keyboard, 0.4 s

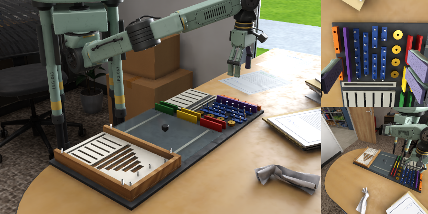R 282 461 1321, 0 100 0, -64 1 -77, 90. Base. Camera 668, -1 42 91, 100 1 0

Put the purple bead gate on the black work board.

> s2 z20
